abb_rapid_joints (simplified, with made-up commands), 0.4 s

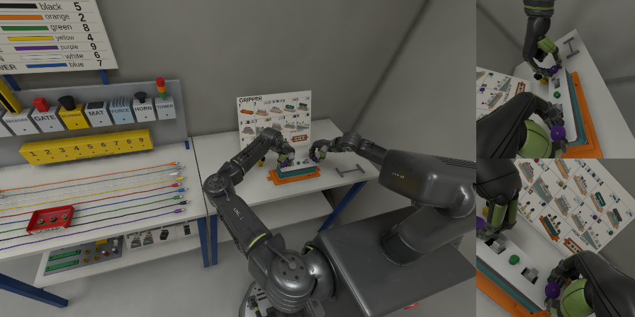R joints 64 52 -61 111 51 -79 48, 520 -217 95, -1 -1 -100, 100 10 -1, 19, tips 14 29 124, 24 63 126, 6 63 125, -10 40 58, -21 40 53. L joints 78 18 -75 80 87 -63 -15, 521 -46 96, -2 0 -100, -29 96 1, 18, tips 17 -29 124, 24 -61 125, 6 -63 125, -10 -41 58, -21 -40 53. Torso joints 353. Base. Camera -38 390 815, 65 -24 -72, -28 -96 7
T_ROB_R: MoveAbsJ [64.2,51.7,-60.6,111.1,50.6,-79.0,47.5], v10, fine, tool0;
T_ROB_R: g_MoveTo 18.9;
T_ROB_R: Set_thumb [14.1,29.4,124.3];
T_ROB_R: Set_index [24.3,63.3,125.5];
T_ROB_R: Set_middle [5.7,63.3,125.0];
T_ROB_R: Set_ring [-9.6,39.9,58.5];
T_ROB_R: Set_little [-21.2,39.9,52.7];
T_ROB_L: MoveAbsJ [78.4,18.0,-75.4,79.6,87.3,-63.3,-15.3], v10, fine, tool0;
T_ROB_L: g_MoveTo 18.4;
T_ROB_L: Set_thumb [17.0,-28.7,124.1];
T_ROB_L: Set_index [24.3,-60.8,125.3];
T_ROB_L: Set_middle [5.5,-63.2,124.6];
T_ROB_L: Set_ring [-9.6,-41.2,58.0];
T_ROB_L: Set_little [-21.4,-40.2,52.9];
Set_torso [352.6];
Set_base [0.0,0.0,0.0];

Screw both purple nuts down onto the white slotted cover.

T_ROB_R: MoveAbsJ [65.5,44.0,-62.2,111.1,39.4,-98.5,73.4], v80, fine, tool0;
T_ROB_R: g_MoveTo 5.4;
T_ROB_R: Set_thumb [14.2,28.4,124.3];
T_ROB_R: Set_index [24.9,63.4,125.6];
T_ROB_R: Set_middle [5.8,64.4,125.2];
T_ROB_R: Set_ring [-9.6,40.4,58.6];
T_ROB_R: Set_little [-20.7,39.8,52.8];
T_ROB_L: MoveAbsJ [79.0,11.3,-72.8,63.1,103.1,-75.0,-52.1], v200, fine, tool0;
T_ROB_L: g_MoveTo 16.3;
T_ROB_L: Set_thumb [16.8,-27.7,124.1];
T_ROB_L: Set_index [24.3,-61.8,125.2];
T_ROB_L: Set_middle [5.8,-64.3,124.7];
T_ROB_L: Set_ring [-9.6,-41.5,58.6];
T_ROB_L: Set_little [-21.1,-40.4,52.7];
Set_torso [351.5];
